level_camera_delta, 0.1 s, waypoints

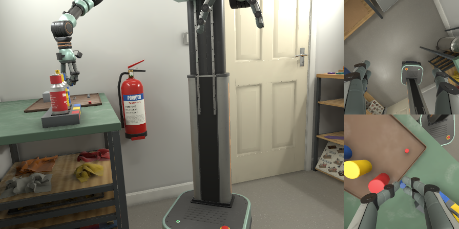R -473 76 1291, 2 100 2, 85 0 -53, 5, tips 0 -12 146, 12 9 147, -12 11 147. L 147 -74 730, 0 100 0, -93 0 36, 126, tips 0 75 145, 12 -74 147, -12 -74 147. Base. Camera 1058, -1 20 98, 100 6 0

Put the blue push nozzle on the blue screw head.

R510459437495501500497t500502499i500499499m500498499 L500500501500500500500 B500500500
